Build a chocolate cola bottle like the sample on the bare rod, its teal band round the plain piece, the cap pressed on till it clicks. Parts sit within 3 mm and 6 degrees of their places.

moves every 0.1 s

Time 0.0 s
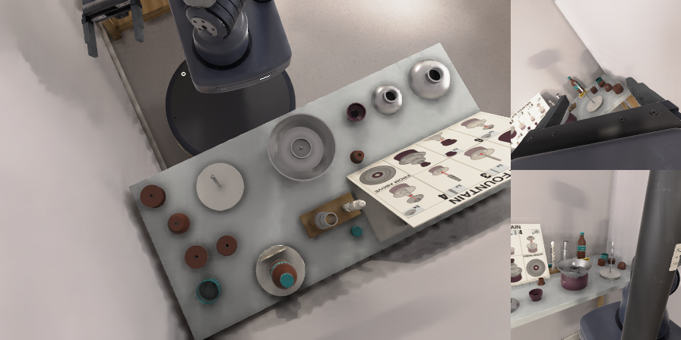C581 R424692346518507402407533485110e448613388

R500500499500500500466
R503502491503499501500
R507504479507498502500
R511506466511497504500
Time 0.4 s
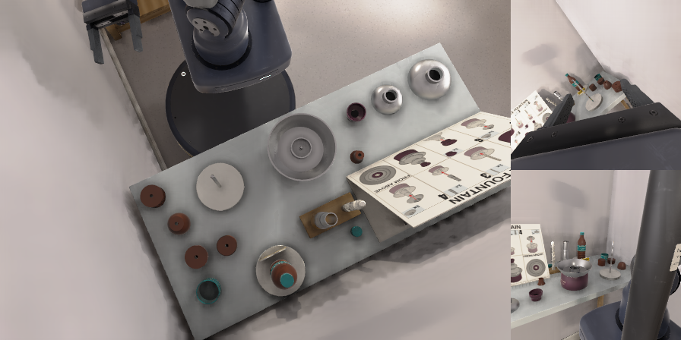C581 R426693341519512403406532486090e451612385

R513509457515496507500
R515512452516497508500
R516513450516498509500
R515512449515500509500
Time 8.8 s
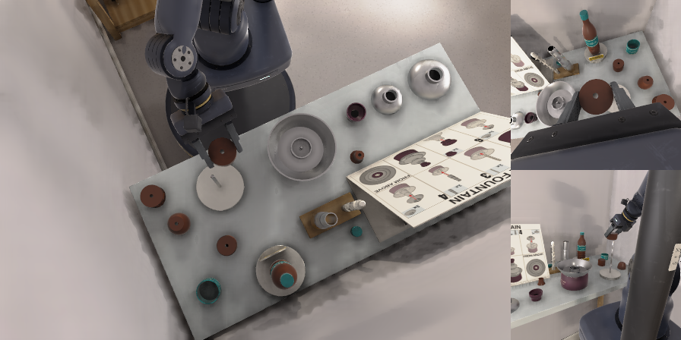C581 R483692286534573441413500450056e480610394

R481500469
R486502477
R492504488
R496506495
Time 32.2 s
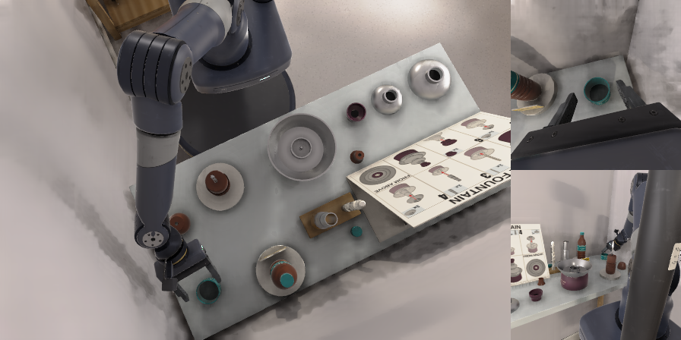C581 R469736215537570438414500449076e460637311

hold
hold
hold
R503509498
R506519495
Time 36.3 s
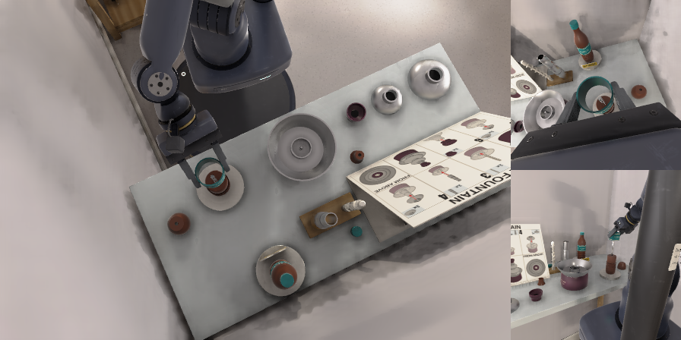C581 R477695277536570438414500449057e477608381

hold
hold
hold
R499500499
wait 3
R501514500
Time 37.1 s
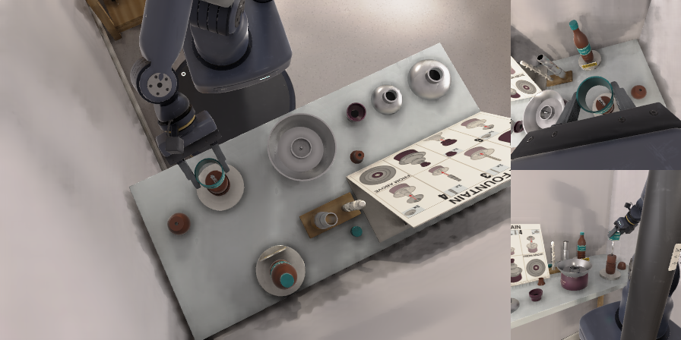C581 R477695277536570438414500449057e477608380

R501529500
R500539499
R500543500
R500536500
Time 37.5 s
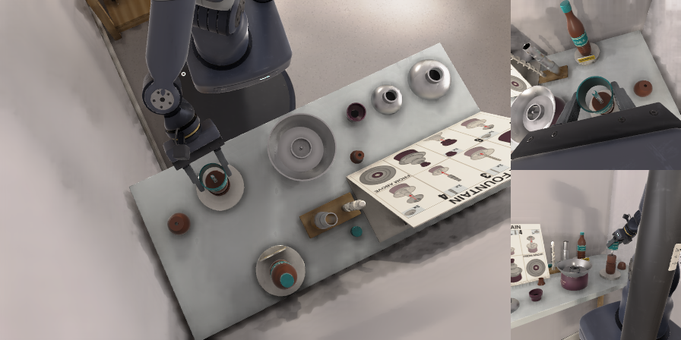C581 R478710277537569438414500449057e473608368

R499525500
R499517501
R500514501
R500516500
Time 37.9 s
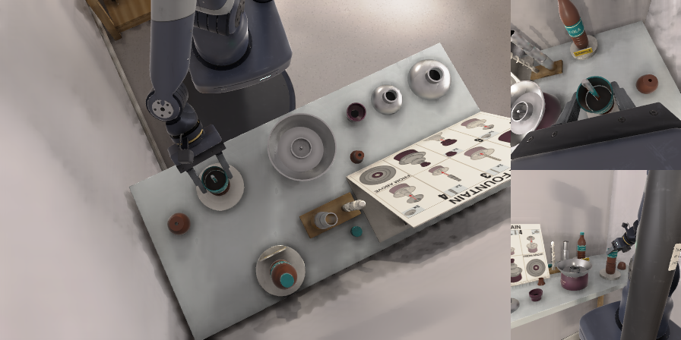C581 R478719277537569438414500449057e470609359

R500520500
R500520500
R500516500
R500509501
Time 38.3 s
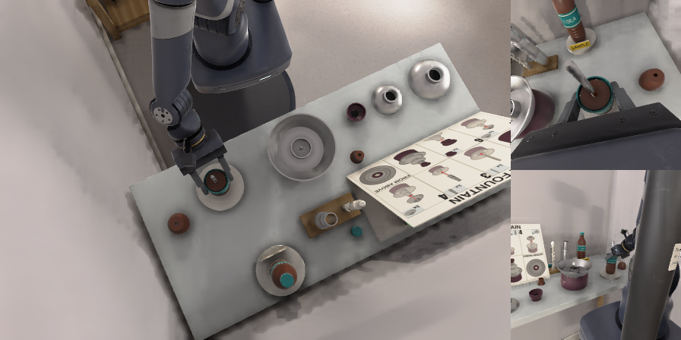C581 R478728277537569438414500449057e467612350

hold
hold
R500502500500500500519
hold
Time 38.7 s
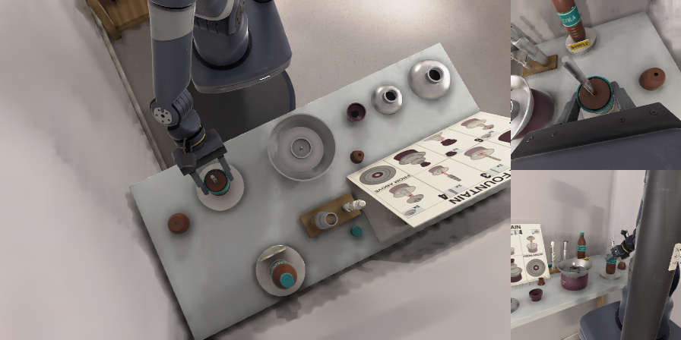C581 R478728277537569438414500449057e467612349

hold
hold
hold
hold
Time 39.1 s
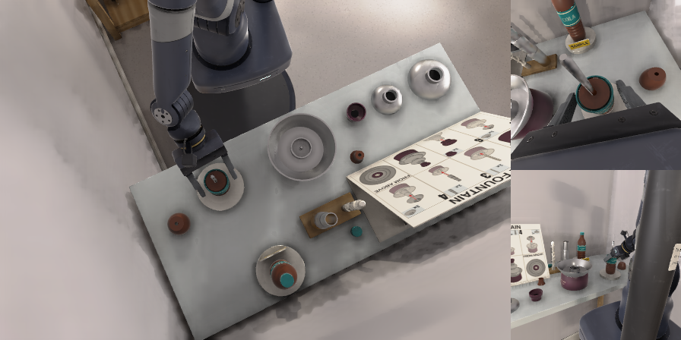C581 R478728277537569438414500449076e467612349

R494496510
R488492521
R480489527
R473488526
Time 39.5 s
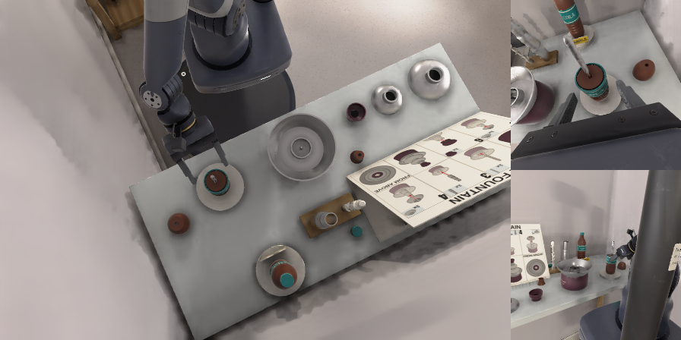C581 R473725284537569438414500449076e467610356

R467491516
R464496502
R462503485501500501500
R463509472502500501500
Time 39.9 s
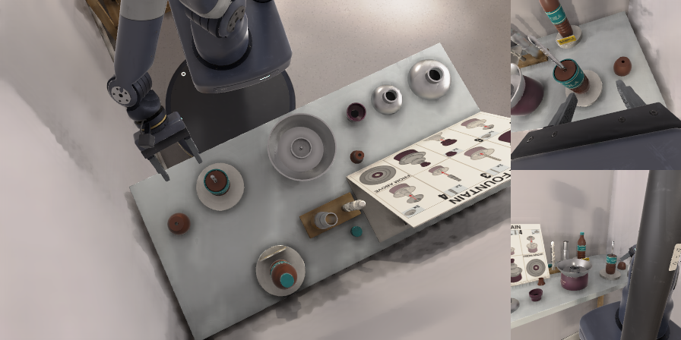C581 R455724284536570438414500449076e461611357

R471515465503500501500
R479519461504500502500
R488522459
R494523459
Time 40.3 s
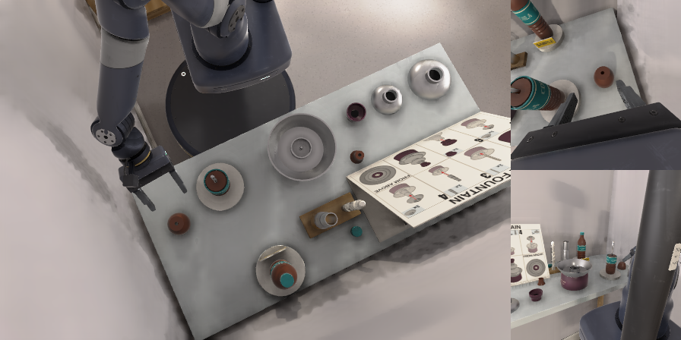C581 R447733266536573442414501449076e452618341

R499518469500501501500
R501511479
R501504490
R501501496
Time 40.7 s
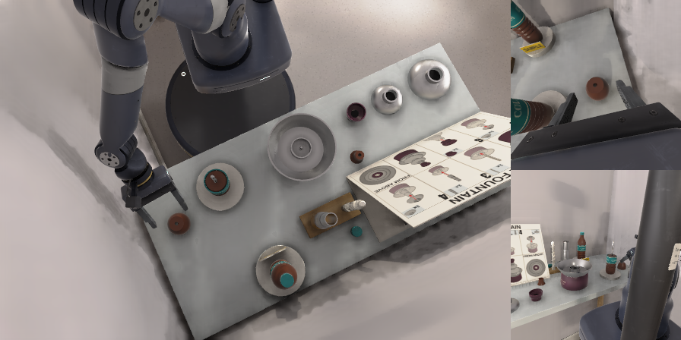C581 R447737258535573442414500449076e449623332

hold
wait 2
R500499501
R500499502
R500499502
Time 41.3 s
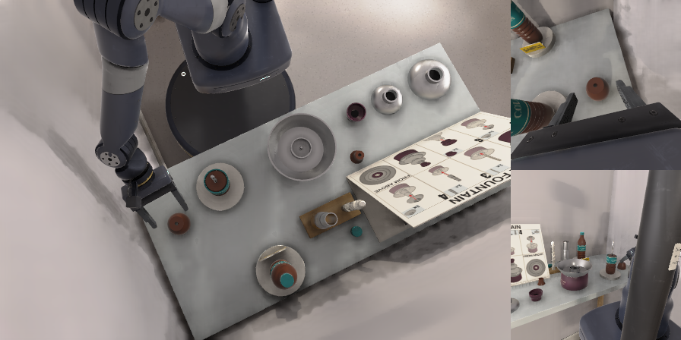C581 R447737258535573441414500449076e450623332

hold
hold
R503509496
R507518491
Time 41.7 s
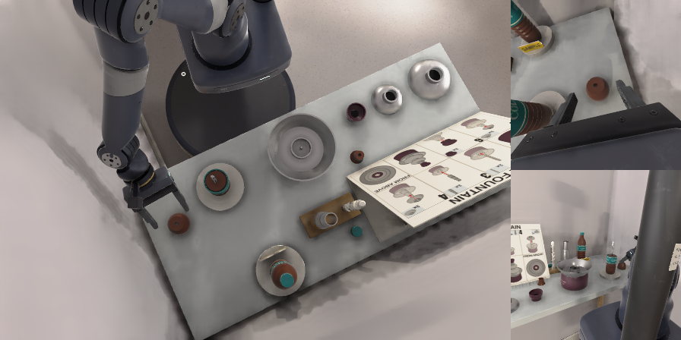C581 R448740257535573441414500449076e449624331

R508523489
R507522490
R505518493
R504512496
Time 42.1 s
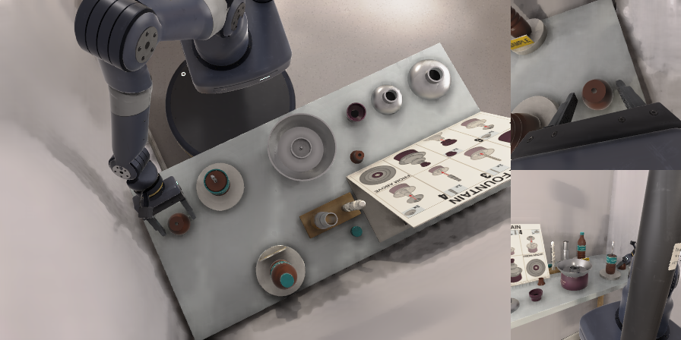C581 R451749253535573441414500449076e448630323

R502506498
hold
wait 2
R500499501500500500460
R500499501500500500460
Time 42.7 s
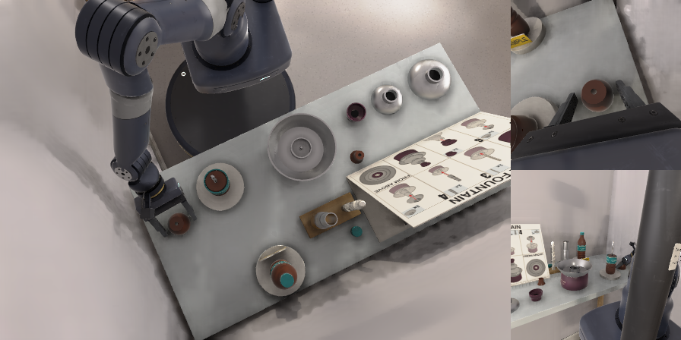C581 R451749253535573441414500449070e448632321

R500500500500500500460
R500500500500500500460
R500500500500500500490
R500500501500500500490
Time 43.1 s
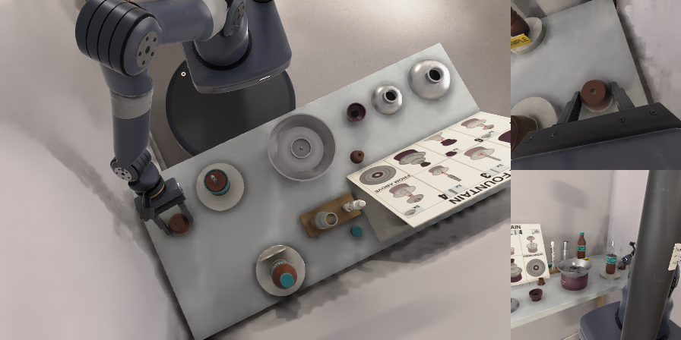C581 R451749252535573441414500449055e448632321

R501493502500500500490
R501482504
R501469506
R501459508
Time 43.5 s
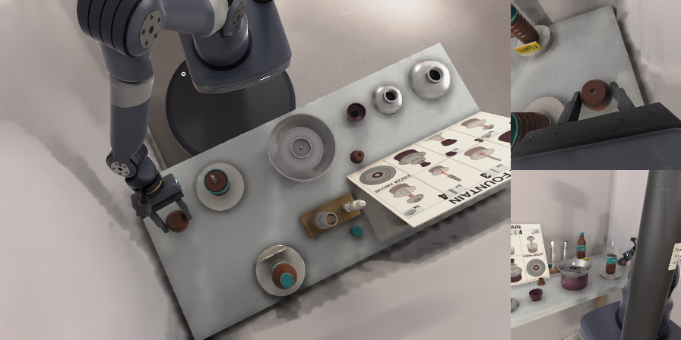C581 R451740254535573441414500449055e450627327

R503453509
R504451510
R506452511
R507452511
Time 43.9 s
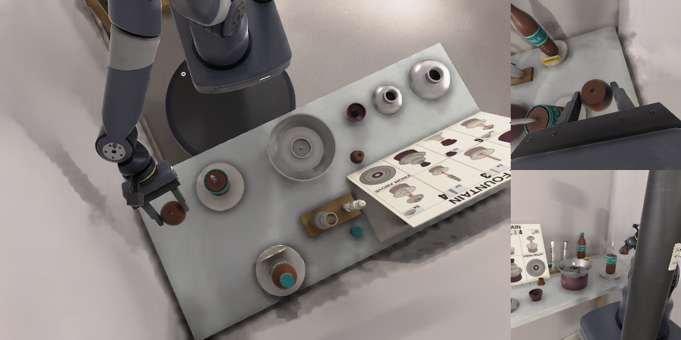C581 R453719259534573441414500450055e458616343

R511452511
R516456512
R523461515499500500500
R529466519
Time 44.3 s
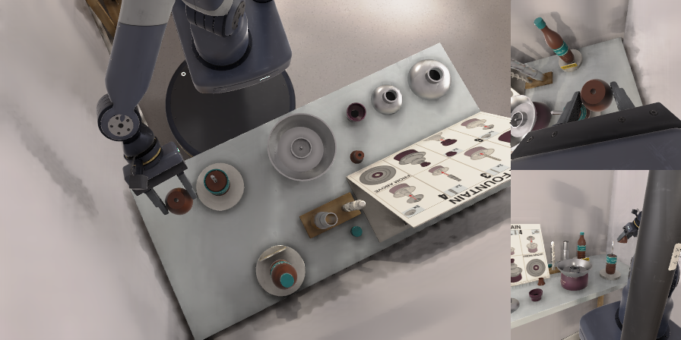C581 R462700265534573441414499450055e468609360

R533475524
R534487526
R530495524
R523500519
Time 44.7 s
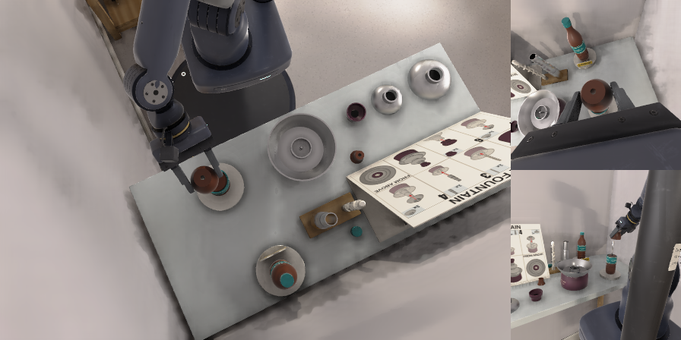C581 R475695276534573441414499450055e476608377

R514502511
R506502504
R501500501
hold
hold
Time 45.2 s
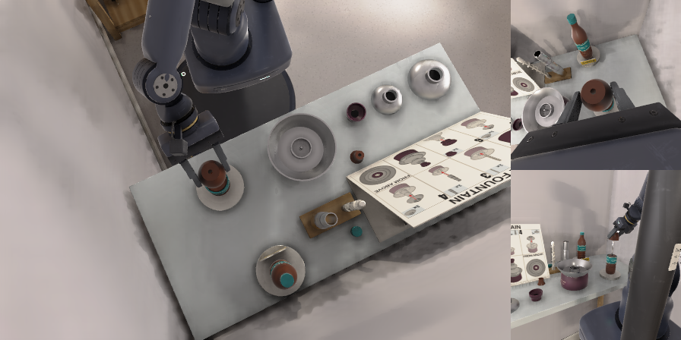C581 R478696278534573441414500450055e477608381

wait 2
R499500499
R499501498
R500500499
hold
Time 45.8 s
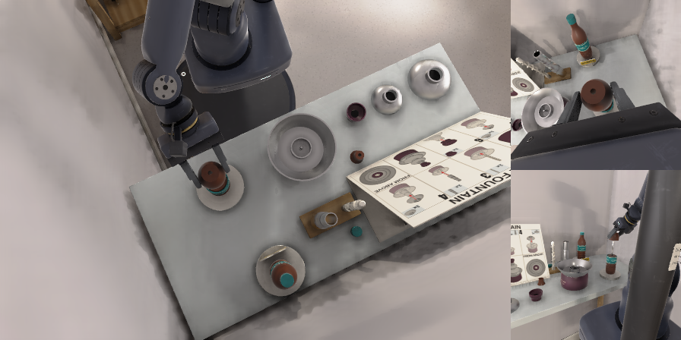C581 R477696277534573441414500450055e477608380

hold
R499505500
R498509501
R498511501
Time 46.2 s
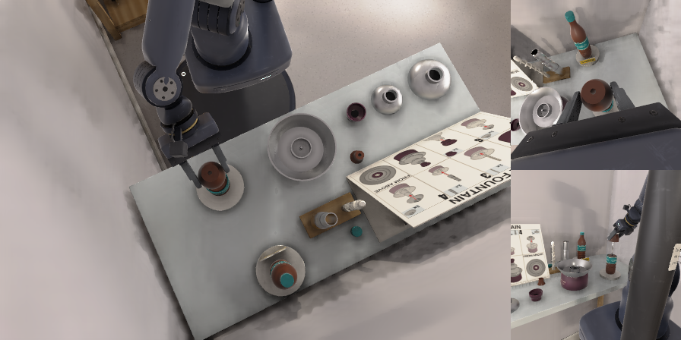C581 R477699278534573441414500450055e476608379

R499513500
R500519500
R500527500
R500534500
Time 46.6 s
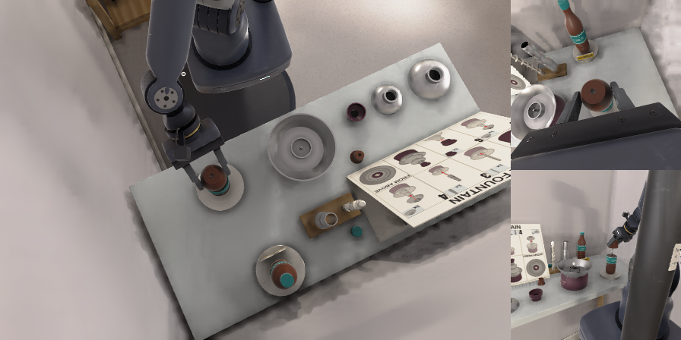C581 R477709277534573441414500449055e474608372

R499535500
R499527500
R500517501
R500507501
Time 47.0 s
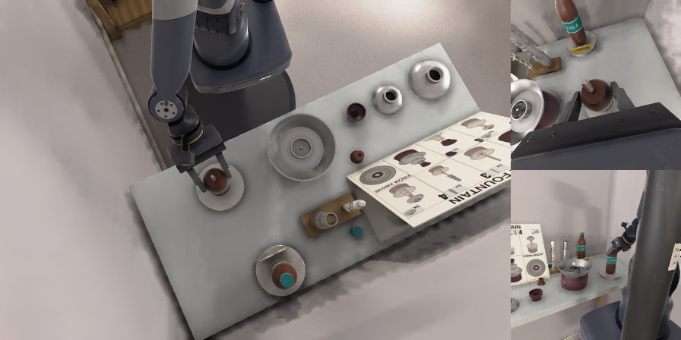C581 R477719278534573441414500449055e471609361

hold
hold
R499501500500500500521
hold
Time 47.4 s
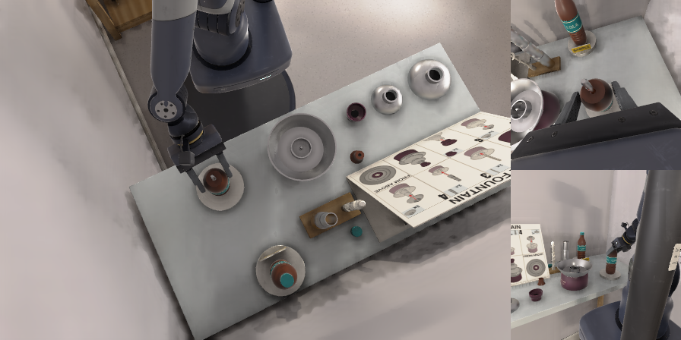C581 R477719278534573441414500450060e471609361

R500500500
hold
hold
hold
R498490507499503501500
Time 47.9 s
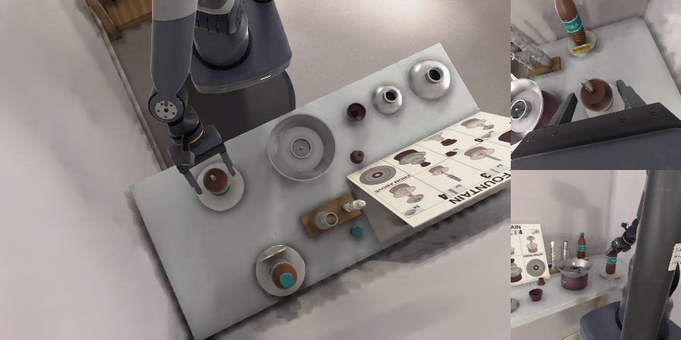C581 R477719278534573441414500450076e471609361

R496480515497505501500
R501476520494507501500
R508476521492508501500
R522479520492506501500
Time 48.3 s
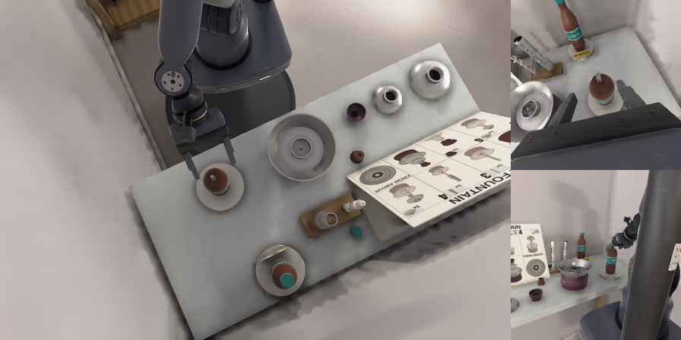C581 R478710285527568432409494459076e477608380

R535483519493503500500
R546491515496500497500
R552498511499499496500
R555501508501499496500
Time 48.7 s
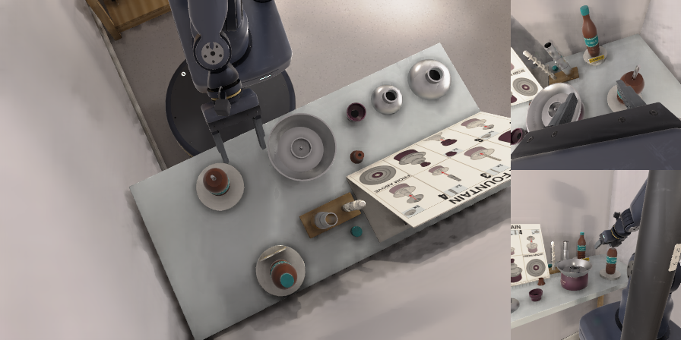C581 R496705292526563427408494462076e473610395

R555501508503500495500
R553503508504501496500
R554504509505502497500
R555503509505504498500
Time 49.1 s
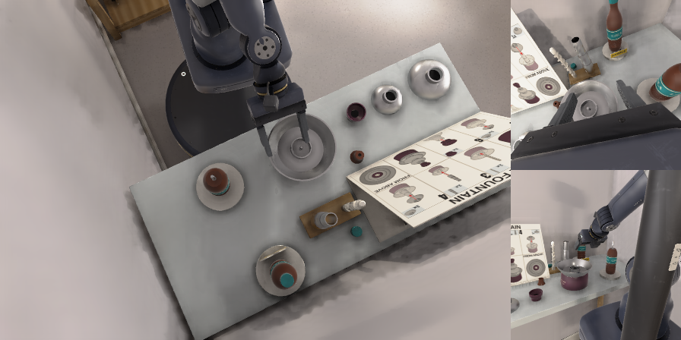C581 R520706296528565429407501464076e469608386

R554504509505506498500
R553505509505508499500
R552505509505508500500
R551509509504509501500
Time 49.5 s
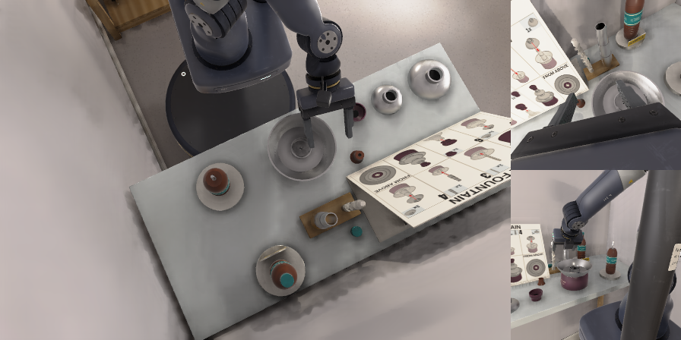C581 R540708300521569431404504474076e481608373

R548515509504509502500
R545524508504508503500
R537532505503506503500
R528541503
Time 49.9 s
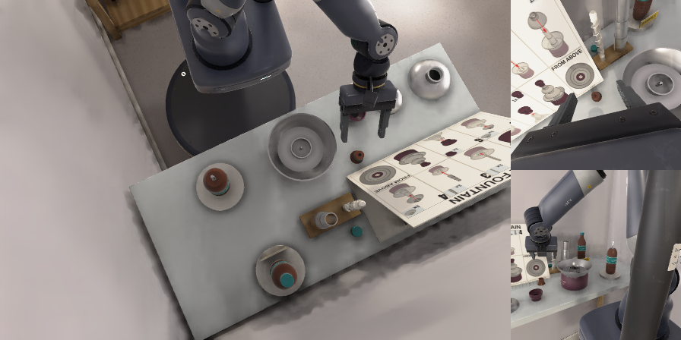C581 R561716304509574433401500487076e505613364

R518545501
R508539499
R502527499
R499514499
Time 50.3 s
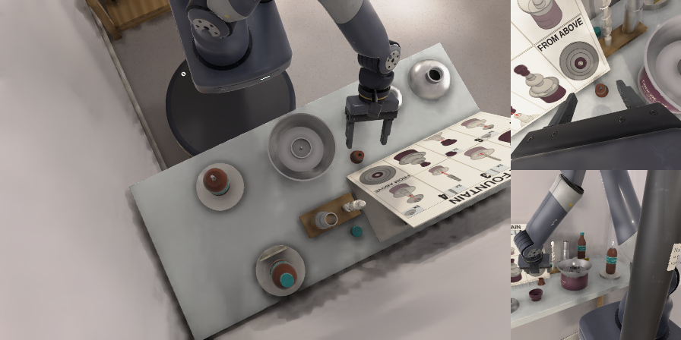C581 R568734304508574433401500488076e520621359

hold
hold
hold
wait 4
R497508495500500500476
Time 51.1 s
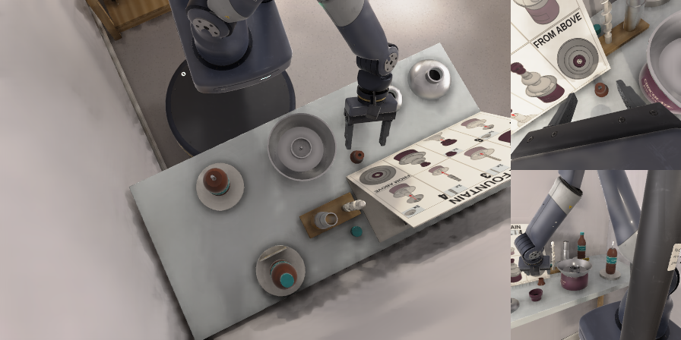C581 R568736304508574434401500488076e521622359

R496518491
R497523488
R498521489
R499516492
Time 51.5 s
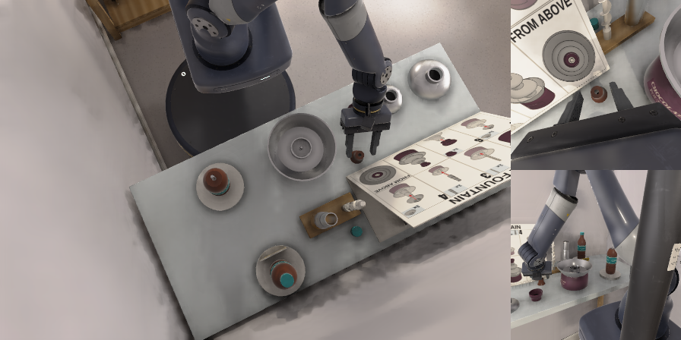C581 R567745299508574434401500488052e526627353

R499512494
R499506497
hold
hold
